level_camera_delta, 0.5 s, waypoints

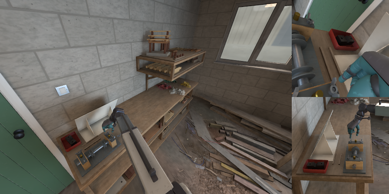R -325 729 612, -1 100 0, -100 -1 2, 29, tips 15 14 122, 15 81 123, 6 36 87, -9 31 79, -18 32 70. Base. Camera 1685, 0 53 85, 100 0 0

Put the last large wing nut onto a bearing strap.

R553570548501529499499t500500500i500500500m500500500r500500499l500500501 B500500500
